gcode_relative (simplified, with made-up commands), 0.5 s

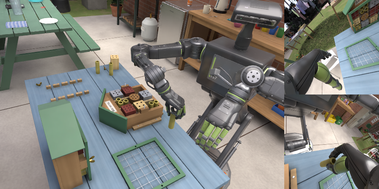R 396 -56 140, 1 1 -100, -52 85 0, 20, tips 16 32 125, 20 66 125, 4 67 126, -10 40 66, -22 39 60. L 501 163 267, 0 0 -100, -100 0 0, 96, tips 15 12 123, 21 -106 124, 4 -106 125, -13 -107 122, -28 -104 102. Base. Camera 1025 323 771, -59 -55 -60, -72 69 8

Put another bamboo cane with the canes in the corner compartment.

T1 G91 G1 X-28.4 Y-90.7 Z68.6 A0.1 B-0.3 C15.3 S4.9
T2 G91 G1 X-0.1 Y-0.1 Z0.1
